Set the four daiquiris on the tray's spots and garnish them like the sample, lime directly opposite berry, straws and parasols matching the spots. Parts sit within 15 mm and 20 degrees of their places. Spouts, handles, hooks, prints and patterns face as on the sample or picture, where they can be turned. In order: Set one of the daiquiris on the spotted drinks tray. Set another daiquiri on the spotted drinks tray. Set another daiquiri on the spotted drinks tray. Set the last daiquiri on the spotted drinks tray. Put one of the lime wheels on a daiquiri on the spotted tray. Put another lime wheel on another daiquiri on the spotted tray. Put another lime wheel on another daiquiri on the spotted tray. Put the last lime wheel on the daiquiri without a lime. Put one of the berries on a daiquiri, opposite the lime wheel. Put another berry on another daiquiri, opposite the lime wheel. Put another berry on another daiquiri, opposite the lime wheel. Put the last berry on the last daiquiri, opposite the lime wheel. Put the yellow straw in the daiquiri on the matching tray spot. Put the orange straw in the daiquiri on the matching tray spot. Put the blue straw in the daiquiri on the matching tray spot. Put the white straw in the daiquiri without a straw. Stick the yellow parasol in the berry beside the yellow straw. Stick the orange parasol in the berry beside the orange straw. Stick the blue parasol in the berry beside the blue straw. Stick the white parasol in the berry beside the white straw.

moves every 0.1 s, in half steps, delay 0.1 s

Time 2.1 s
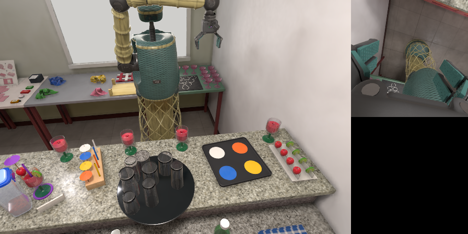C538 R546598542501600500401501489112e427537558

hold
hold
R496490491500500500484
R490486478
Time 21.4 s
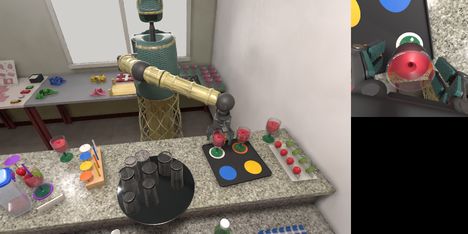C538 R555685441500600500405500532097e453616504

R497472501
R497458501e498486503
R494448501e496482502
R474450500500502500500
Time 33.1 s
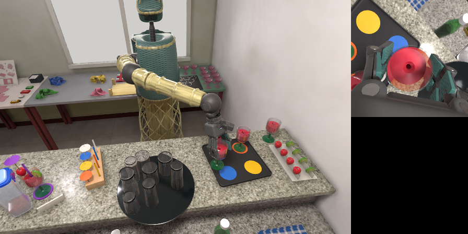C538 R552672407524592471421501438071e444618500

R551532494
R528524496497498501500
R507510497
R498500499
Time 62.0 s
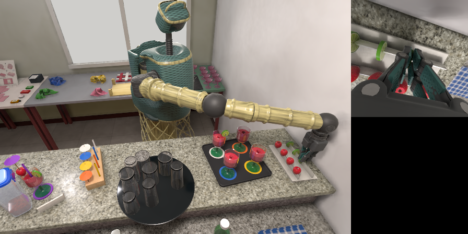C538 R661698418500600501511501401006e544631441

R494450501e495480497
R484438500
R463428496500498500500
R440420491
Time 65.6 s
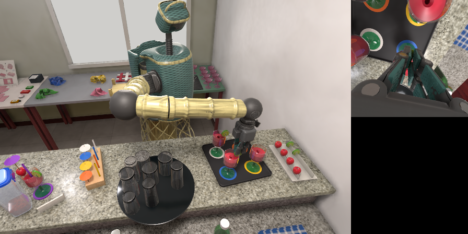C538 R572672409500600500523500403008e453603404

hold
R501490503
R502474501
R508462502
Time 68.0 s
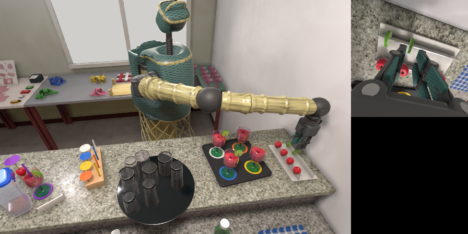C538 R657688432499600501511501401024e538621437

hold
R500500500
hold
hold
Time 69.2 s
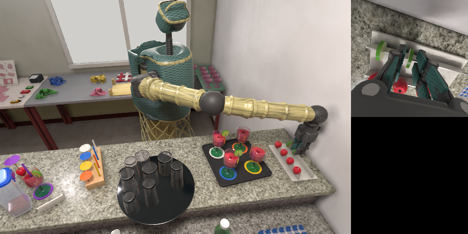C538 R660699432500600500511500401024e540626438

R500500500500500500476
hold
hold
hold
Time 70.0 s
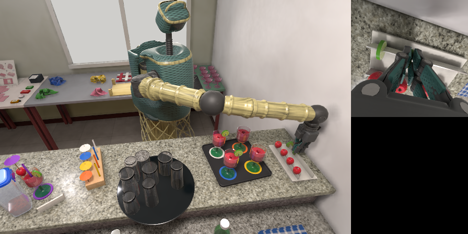C538 R660697432500600500511500401006e540626438

R491438504
R471428508500498500500e470456484
R448424515500496500500e447446468
R425434520502494501500e427438458
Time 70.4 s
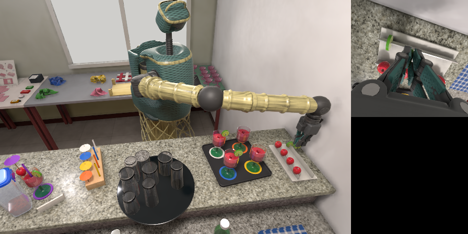C538 R657685433501600499511499401007e537618437

R408448523502494501500e418446450
R402460527501494503500e413452451
R401466528501494503500e414456457
R402468529503494502500e415460462
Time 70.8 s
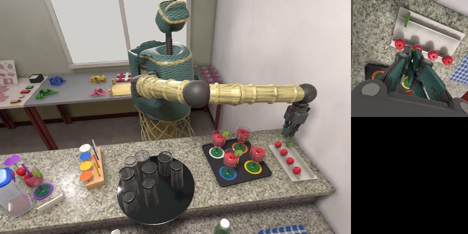C538 R638673438501600499516499401007e519606427

R400470530503494502500e415464467
R399468527501494503500e417466470
R401470528501494503500e420470474
R408474528501494503500e424474479
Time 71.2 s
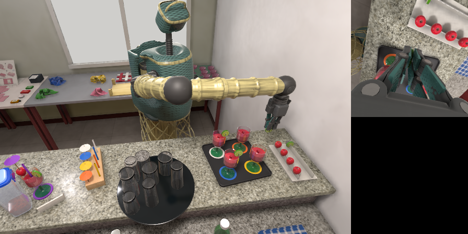C538 R617666445501600499520499402007e500597419

R417482524e432482482
R437492518
R462504512503498502500
R484506507
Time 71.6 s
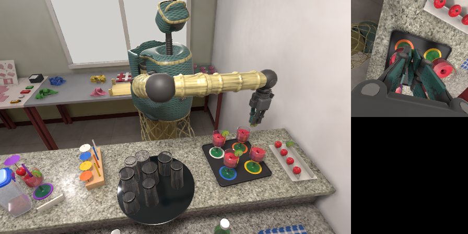C538 R599661450501600499523499403007e485592415

R497504501
hold
hold
R502512504
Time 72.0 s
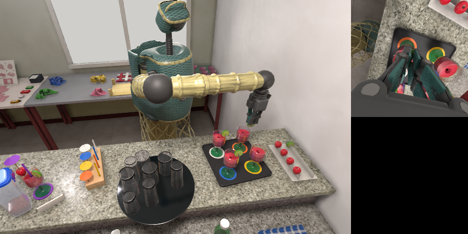C538 R597663451500600501524500403007e483592415

R505526508
R504534505e509514496
R501532503e506516494
R499530502e504516493
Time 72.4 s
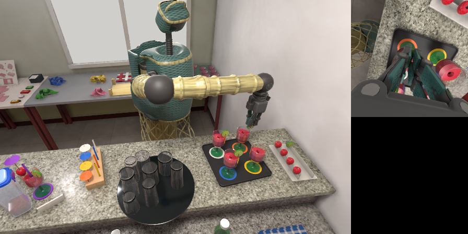C538 R598667451500600500524500403007e485594414

R500524500e503512495
R500514500e503506499
Re500502500
hold
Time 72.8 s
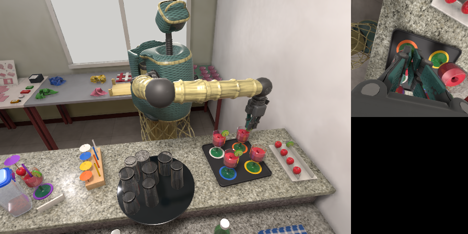C538 R598672451500600500524500403007e485596414

hold
R500506500500500500517
hold
R500502500
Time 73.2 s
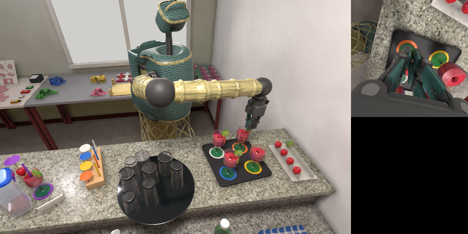C538 R598672451500600500524500403011e485596414

hold
R500496500
R500482500
R502466501
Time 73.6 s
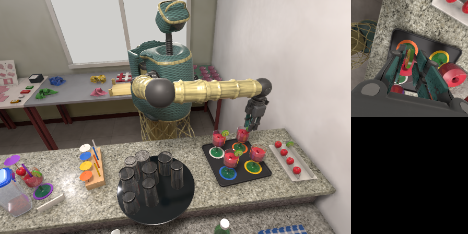C538 R598672451500600500524500403024e485596414

R511456502e502484508
R523458500499502502500e517490510
R550476498499504502500e543498517
R578498496500504500500e565506524
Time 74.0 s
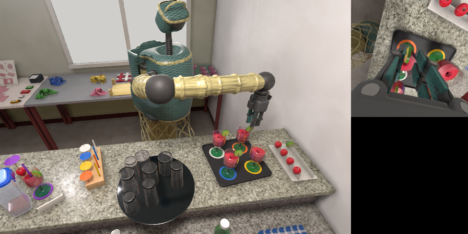C538 R600664451500600500523500403024e486593415

R592516495500504500500e579516528
R596526493498506499500e584522531
R596534493498506499500e584530531
R593538494498506499500e583536532
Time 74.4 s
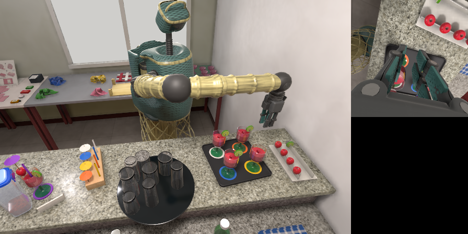C538 R619666450499600500519500402024e503596421

R592544495498506499500e582542534
R590550494499506497500
R588552495499506497500
R583554495498506499500
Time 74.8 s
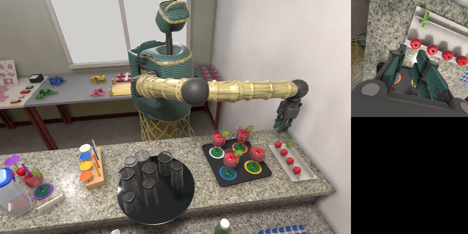C538 R639675448499600500515500401024e521605429

R575554497498506499500e567550541
R563552496e553552532
R542544497
R521532496498502496500
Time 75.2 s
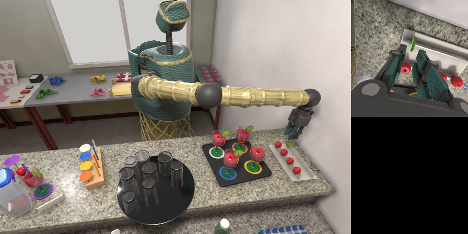C538 R655687447498600500511501401024e537616438

R507516500
hold
hold
hold
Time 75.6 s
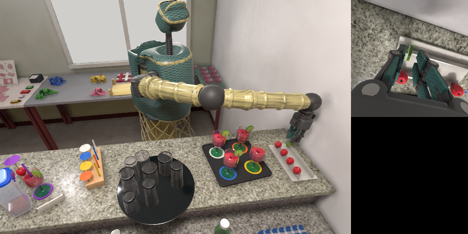C538 R658691447500600499510500401024e539619439

R503508499
R503516499
R502526501
R500530500
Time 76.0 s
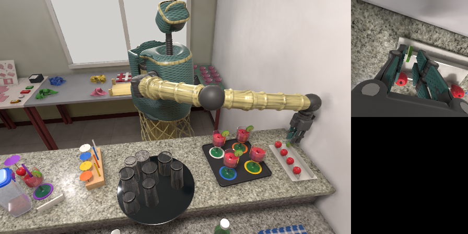C538 R658693447500600499510499401024e540620439

R499528502
R499520502
R500510500
hold
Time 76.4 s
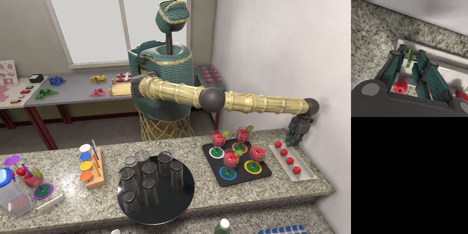C538 R658699447500600499510499401024e540622439

R500500500
hold
R500500500500500500476
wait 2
R499498502
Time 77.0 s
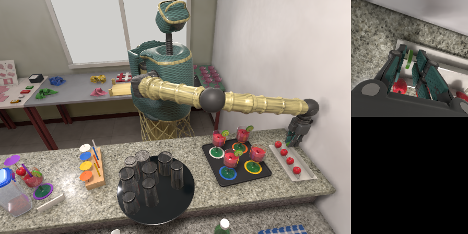C538 R659699447500600499510499401024e540622439

hold
hold
R500498500
R500486500e499502497
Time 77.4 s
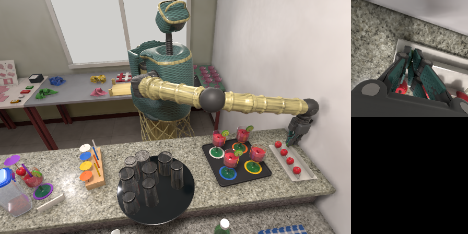C538 R658699447500600499510499401006e540622439

R500472500
R497458498
R490448496500498500500
R473438486502496501500
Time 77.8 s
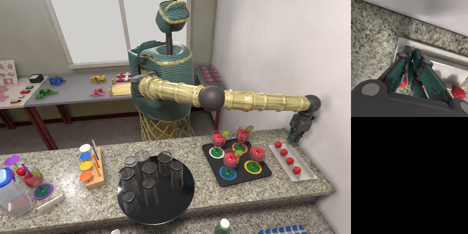C538 R658692446500600499510499401006e539620439

R453434473502496501500e454464467
R435440460500494500500e437464454
R425450454500494500500e429464452
R421458454502494501500e423468450
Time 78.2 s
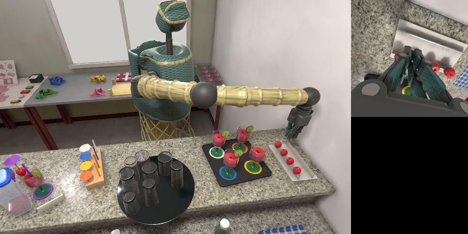C538 R647679440501600499514499401007e529612433

R421462454502494501500e422472452
R419464453501494503500e421474456
R419464453501494503500e421476461
R419462453502494501500e420480463
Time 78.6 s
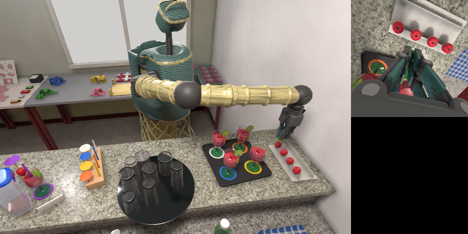C538 R629670430500600499519499402007e512605422

R421464454502494501500e421480468
R426470457501496503500e425484473
R436478463501496503500e437494476
R456492473
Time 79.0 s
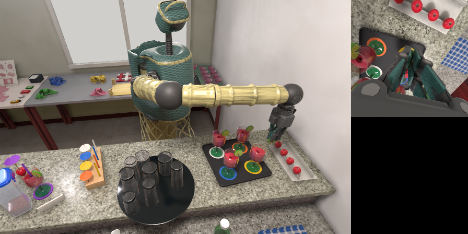C538 R612663420500600500522500403007e494600415

R471502482
R486506492
hold
hold
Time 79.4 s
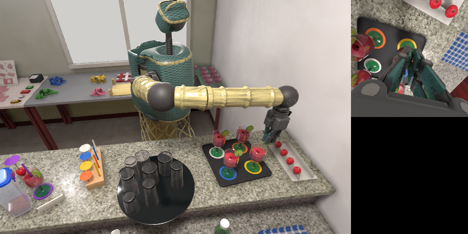C538 R607663417500600500523501403007e487600412

hold
R501512503
R501524503
R501530503
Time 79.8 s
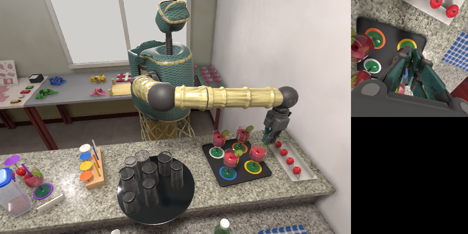C538 R607665417499600500523501403007e487600412

R499530502
R499530502e498518492
R499524502
R500514500500498500500
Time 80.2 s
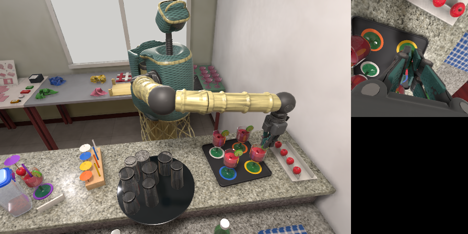C538 R607671417499600500523501403007e487603411

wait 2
R500504500500500500540
R500504500500500500540
R500504500500500500540
R500504500500500500540
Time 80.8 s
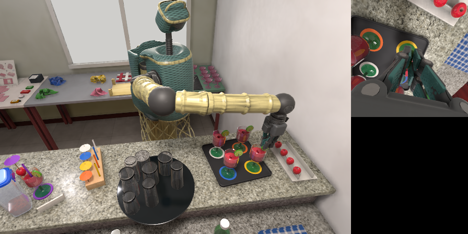C538 R607672417500600500524500403007e488604411

R500504500500500500540
R500500500500500500529
hold
hold
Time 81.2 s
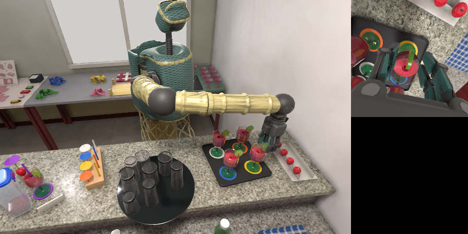C538 R607673417500600500524500403051e487604411

R500496500
R500482500
R502466501500502500500
R507456507498510499500e501480510
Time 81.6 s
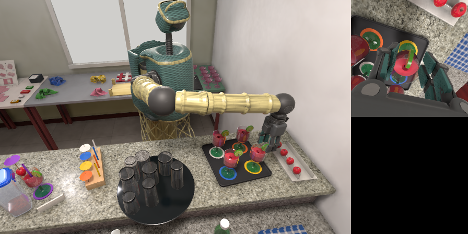C538 R607671417500600500524500403051e487603411

R513456513496520495500e504478512
R521472520495528492500
R529486525495534492500
R532500529495536492500
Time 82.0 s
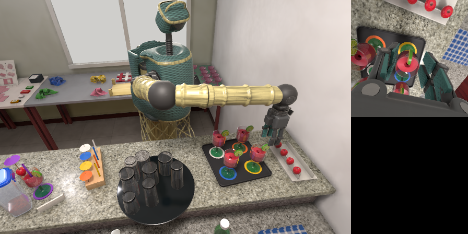C538 R609663419503600498510498401051e488598414

R532508529494536491500e523484516
R530510528494536491500e524488515
R529510525494536491500e525486517
R529512525494536491500e527484521
